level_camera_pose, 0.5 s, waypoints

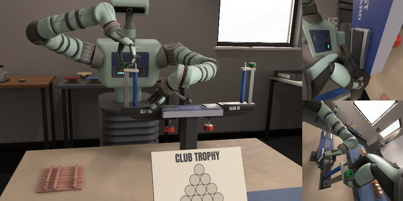R -89 99 1062, 0 100 -1, 84 0 -55, 26, tips 13 20 105, 18 58 106, 3 58 105. L -9 277 1085, -65 75 -12, 18 0 -98, 34, tips 14 -12 105, 18 -59 105, 5 -59 106. Base. Camera 498, 0 22 98, 100 -2 0
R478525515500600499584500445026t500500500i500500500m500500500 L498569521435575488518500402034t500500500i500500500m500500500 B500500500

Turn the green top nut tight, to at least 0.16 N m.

R478525516500600500553500415008t500507498i500492498m500495499 L498569521435575488518500402019t503465489i499523491m500512496
